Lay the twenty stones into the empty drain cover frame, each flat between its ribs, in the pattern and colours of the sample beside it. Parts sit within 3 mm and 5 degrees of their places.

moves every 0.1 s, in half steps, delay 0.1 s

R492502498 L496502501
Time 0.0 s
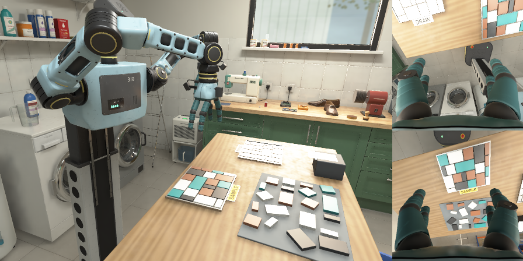C518 R512551453500600500553500585111t519434631i519566631m481566631r481434631e437484423 L515539537500600501447501415112t519566631i519434631m481434631r481566631e472496600

B500500502
R495502496 B500500508
B500501517
B500502526
B500502534
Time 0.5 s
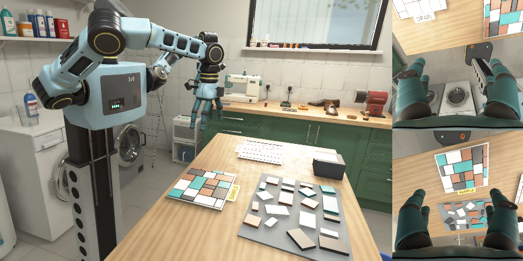C518 R513551455500600500552500586111t519434631i519566631m481566631r481434631e439484424 L514539539500600501449501414112t519566631i519434631m481434631r481566631e470496602

B500503542
B500503549
B500504556
B500504563
B500504569
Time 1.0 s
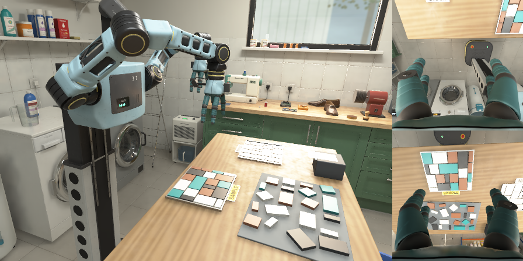C518 R521551477500600500535500594111t519434631i519566631m481566631r481434631e452484432 L507539560500600501465501406112t519566631i519434631m481434631r481566631e454496613

B500504573
B500505577
B500505581
B500505585
B500505586
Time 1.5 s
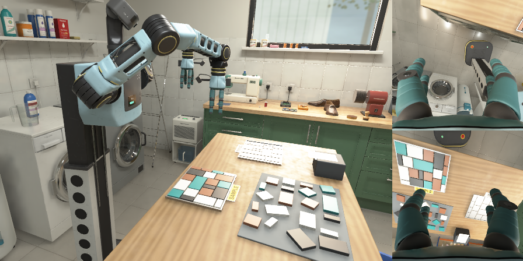C518 R525551513500600500508500600111t519434631i519566631m481566631r481434631e470484449 L489539589499600500492500400112t519566631i519434631m481434631r481566631e424496624

B499505586
B499505586
B500505585
B500505584
B500505581
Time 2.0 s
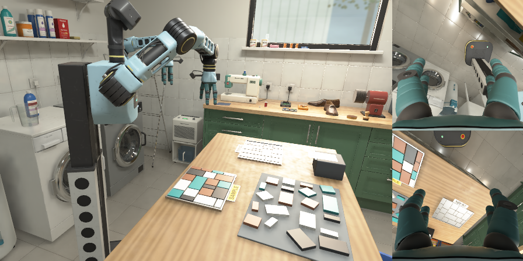C518 R517551551500600500477500597111t519434631i519566631m481566631r481434631e484484474 L459539612499600500523500403112t519566631i519434631m481434631r481566631e387496626

B500505577
R496500491 B500505573
B499503569
B499503562
L470500502 B500503555
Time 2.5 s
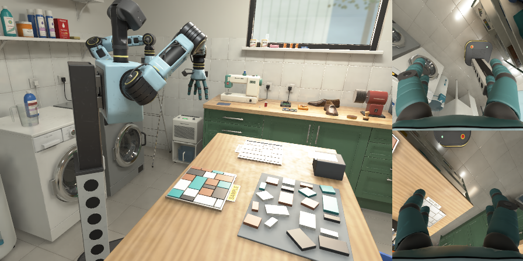C518 R503552580499600500452500588111t519434631i519566631m481566631r481434631e489483500 L432539624499600500548501412112t519566631i519434631m481434631r481566631e353497619

L476500504 B500503548
R497506512 B500503540
L492510521499500502500e529478514 B501503532
R501508519 B502502524
B501501515
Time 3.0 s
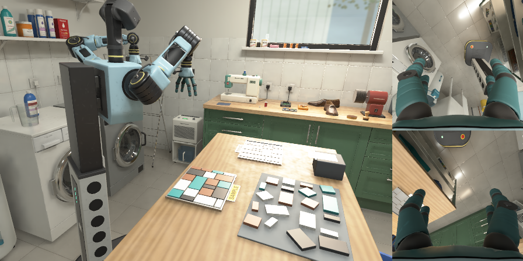C518 R489551594500600500440500580111t519434631i519566631m481566631r481434631e487485519 L413538627500600500560500420112t519566631i519434631m481434631r481566631e335498610

R497498497 B500500507
L486498490 B501498507
L485500494 B504495518
B508491534
B511488548
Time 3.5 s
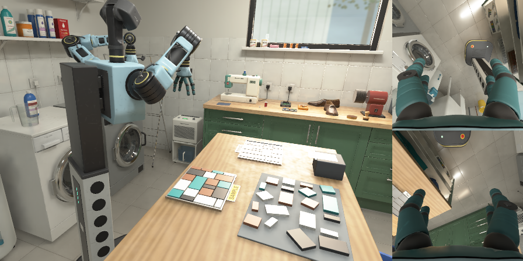C518 R486551599500600500435500576111t519434631i519566631m481566631r481434631e488485523 L407538627499600500565501424112t519566631i519434631m481434631r481566631e331498606

B514485560
B516484568
B518482574
B518481576
B518481575
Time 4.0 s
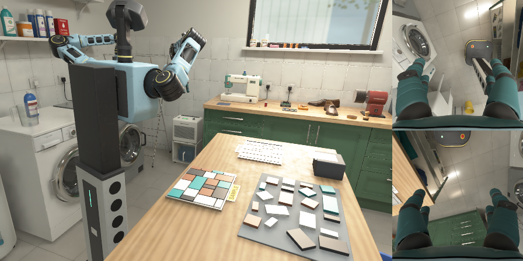C518 R475551616500600500419500559111t519434631i519566631m481566631r481434631e495486540 L391539624499600500581501441112t519566631i519434631m481434631r481566631e324497587

B517483570
L490504499 B515485562
B512487552
B509490540
B506494525
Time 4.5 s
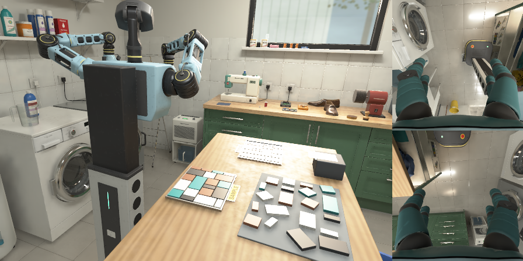C518 R462551628500600500409500541111t519434631i519566631m481566631r481434631e497486560 L379539619499600499591501459112t519566631i519434631m481434631r481566631e320497565

hold
hold
R497502497 Le514478518 B500500500
R493500494499498502500
R480490484495490511500
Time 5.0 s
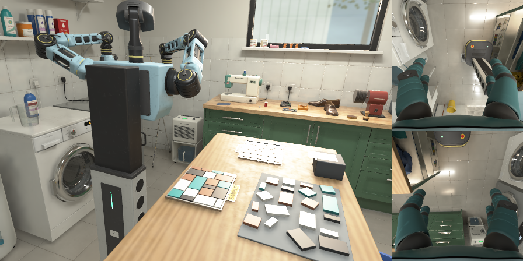C518 R459551629500600500407500537111t519434631i519566631m481566631r481434631e497486564 L376539617499600499593501463112t519566631i519434631m481434631r481566631e320497561

R452470462490474530500
R419436434484452552500e551510497
R394390402485428577500e569508490
R386332371491404601500e586510482
R401268340505386624500e603514474
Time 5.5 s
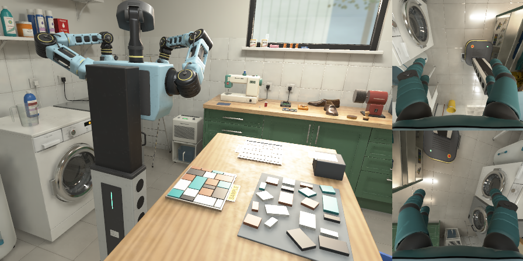C518 R445539618471595488405472509111t519434631i519566631m481566631r481434631e503485562 L376539617499600499593501463112t519566631i519434631m481434631r481566631e321496560

R441210307523372643500e615520465
R503168272546364656500e623526453
R573156236570362667500e627532440
R641178201590368670500e624538426
R690230173601376667500e617542416
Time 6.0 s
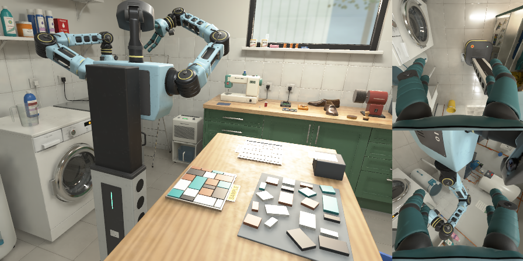C518 R441475572424542451501425434111t519434631i519566631m481566631r481434631e525486553 L376539617499600499593500463112t519566631i519434631m481434631r481566631e321496560

R716302161604386655500e604544410
R714380169603396638500e590546409
R692448194594408619500e574546413
R658496236579420597500e559544421
R620522290563434573500e545540436
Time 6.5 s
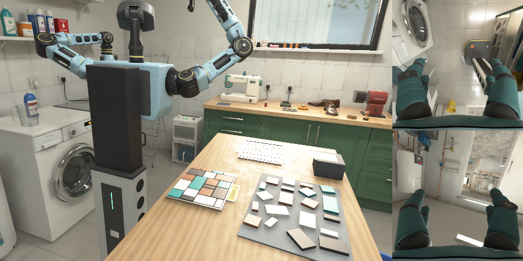C518 R484441504445522419583531453111t519434631i519566631m481566631r481434631e545492533 L376539616499600499593501463112t519566631i519434631m481434631r481566631e321496560

R581530350544450550500e532534453
R545524411527468530500e523528471
R518514457513482514500
hold
hold
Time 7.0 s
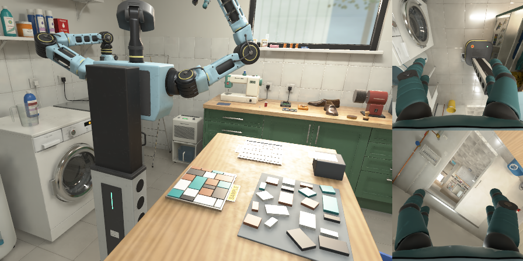C518 R499446479461530413577563488111t519434631i519566631m481566631r481434631e551496523 L376539617499600499593501463112t519566631i519434631m481434631r481566631e321496561

hold
hold
hold
hold
R492500498
R490500497
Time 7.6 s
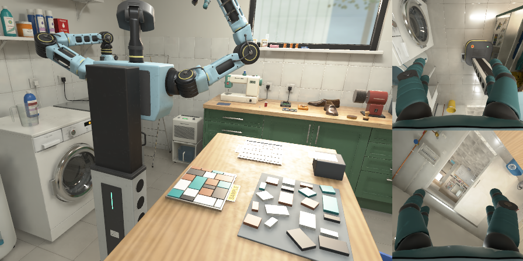C518 R499446479462530413577563488111t519434631i519566631m481566631r481434631e551496523 L376539617499600499593501463112t519566631i519434631m481434631r481566631e321496561

R491500495
hold
hold
hold
hold
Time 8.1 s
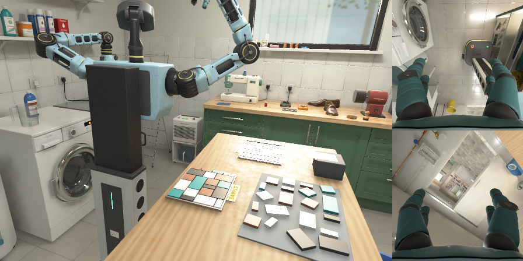C518 R498446478462530413577563488111t519434631i519566631m481566631r481434631e550495523 L376539617499600499593501463112t519566631i519434631m481434631r481566631e321496561

R497500497502500501500
R503500488504496507500
R519502470513490520500
R542504445525478538500
R568508419536468556500
R593518395548454573500
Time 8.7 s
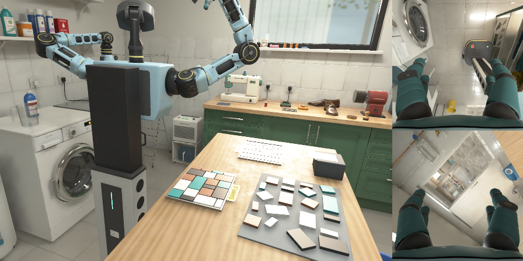C518 R500446476463532413573568494111t519434631i519566631m481566631r481434631e551496523 L376539617499600499593501463112t519566631i519434631m481434631r481566631e321496561

R621538376557442588500
R648564362565426601500e515528492
R672594359571412611500
R695628365576396616500
R709664383578382617500
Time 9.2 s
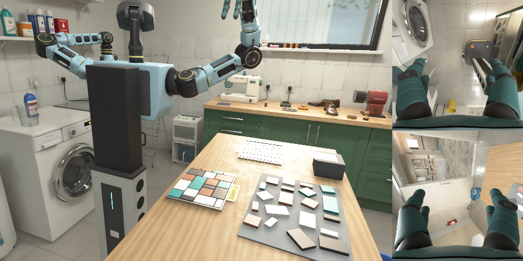C518 R528455449473549417505587549111t519434631i519566631m481566631r481434631e552498520 L376539617499600499593501463112t519566631i519434631m481434631r481566631e321496561

R718698409579368613500
R716724446578358607500e515534500
R709742485578350594500e515538498
R694748527575348581500e515538498
R674742562573350566500e513536497
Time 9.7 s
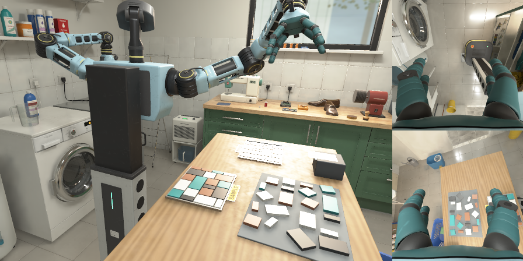C518 R574497432490578438408515535111t519434631i519566631m481566631r481434631e555503517 L376539617499600499593501463112t519566631i519434631m481434631r481566631e321496561

R649726593569358550500e510530501
R622702613565368535500e508526502
R597670622560382523500e506522502
R573638618553400512500e504518499
R551604601544420506500e506518493
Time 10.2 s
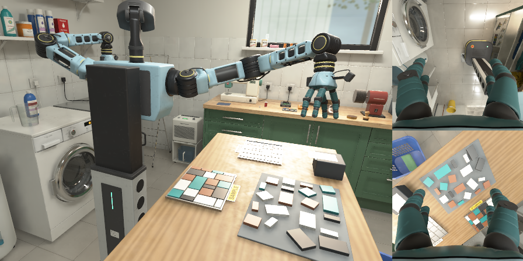C518 R606544450498598478423485438111t519434631i519566631m481566631r481434631e557509518 L376539617499600499593501463112t519566631i519434631m481434631r481566631e320497561

R533574577532442503500
R517544550521464500500
R506520524511482499500
hold
hold
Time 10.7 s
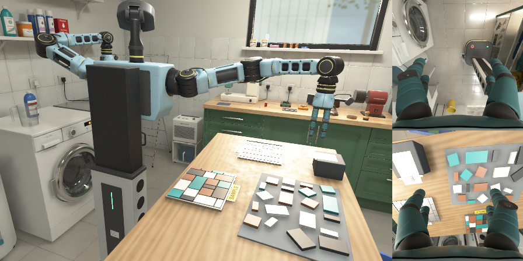C518 R614559466499600499455499411111t519434631i519566631m481566631r481434631e557511519 L376539617499600499593501463112t519566631i519434631m481434631r481566631e320496561

R494502500
hold
hold
R494504498 L493506496
R494514498e503524488 L491518495e511500522
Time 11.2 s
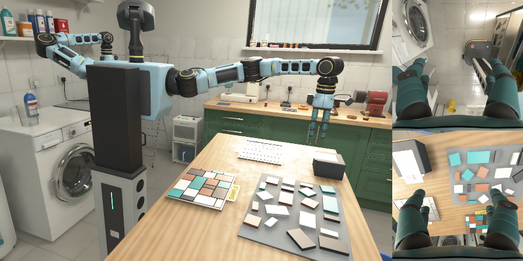C518 R615559467500600500456500410111t519434631i519566631m481566631r481434631e557511519 L376539617499600499593501463112t519566631i519434631m481434631r481566631e320496561

R494530498e503540488 L491534495e511516522
R494548498e503556490 L491550495e511532522
R494560498e505562491 L491562495e509540521
R494564498e505564491 L491566495e509542521
R494560498e505562491 L491562495e509542521
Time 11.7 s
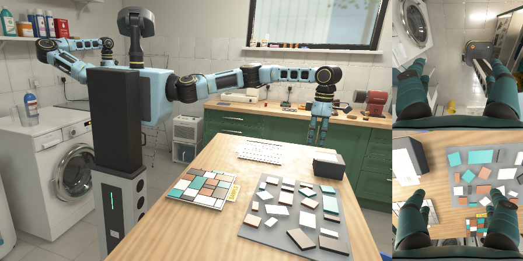C518 R615568467500600500456500410111t519434631i519566631m481566631r481434631e557517519 L376547617499600499593501463112t519566631i519434631m481434631r481566631e320503561

R494554498e503562490 L491556495e511540522
R494552498e503562490 L493554496e510542524
R496554499e503564490 L493558496e510542524
R496552499e503562490 L493556496e510542524
R494552498e503562490 L491556495e509542521
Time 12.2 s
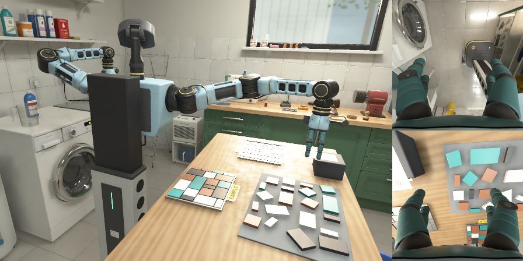C518 R615580466500600500456500410111t519434631i519566631m481566631r481434631e557529519 L376559617499600499593501463112t519566631i519434631m481434631r481566631e320514561

R494552498e503562490 L491554495e509542521
R494554498e502562492 L491556495e509542521
R494548500e503560490 L492552498e511540522
R496538501e503554490 L492540498e511534522
hold
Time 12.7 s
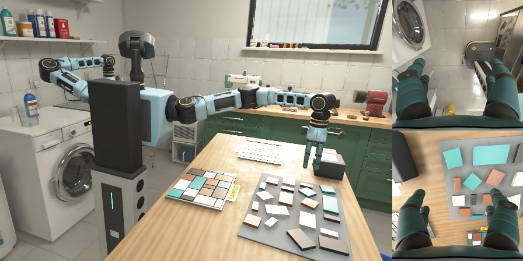C518 R614590466500600500456500410111t519434631i519566631m481566631r481434631e557540519 L376570617499600500593501463112t519566631i519434631m481434631r481566631e320525561

hold
hold
hold
R495522496t500512500i500488500m500488500r500512500
R497544497
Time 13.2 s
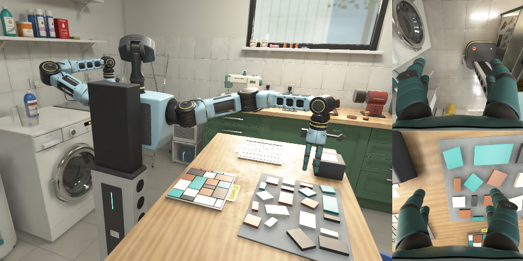C518 R615592467500600500456500410111t519434631i519566631m481566631r481434631e557543519 L376571617499600500593501463112t519566631i519434631m481434631r481566631e321529561

R501578498t500511500i500489500m500489500r500511500
R502596499t500511499i500490499m500490499r500510499
R501590498t500511500i500489500m500489500r500511500
R499566498t500511500i500489500m500489500r500511500
R496538499t500512500i500488500m500488500r500512500
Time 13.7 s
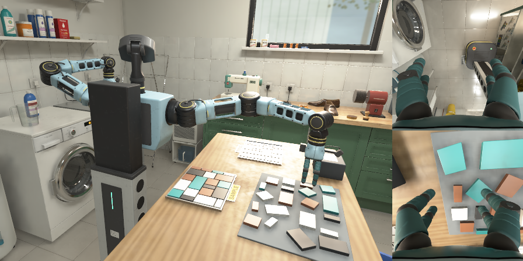C518 R616608466499600500456500410078t519454631i519548631m481548631r481452631e558548518 L376571617499600499593501463112t519566631i519434631m481434631r481566631e321529561

R496520499t500512500i500489500m500489500r500511500
Rt500512500i500489500m500489500r500511500
Rt500512500i500488500m500488500r500512500
Rt500512500i500488500m500488500r500512500
Rt500505500i500488500m500488500r500512500
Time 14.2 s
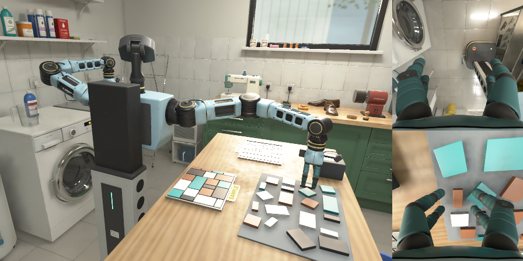C518 R616612466500600500456500410044t519472631i519532631m481532631r481468631e559550518 L376571617499600499593501463112t519566631i519434631m481434631r481566631e321529561

R494500500t500505500i500494500m500494500r500506500
Rt500503500i500494500m500494500r500506500
Rt500504499i500495499m500495499r500505499
R494506498t500501499i500498499m500498499r500502499
R495514496t500501500i500499500m500499500r500501500
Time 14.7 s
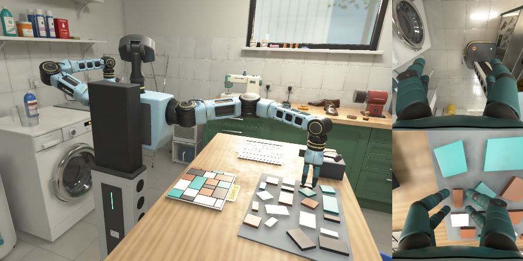C518 R616612466500600500456500410026t519479631i519522631m481522631r481478631e559550518 L376571617499600499593501463112t519566631i519434631m481434631r481566631e321529561

R495522496
R495524496
R494522498t500505500i500495500m500495500r500505500
R494516498
Rt500505500i500494500m500495500r500505500
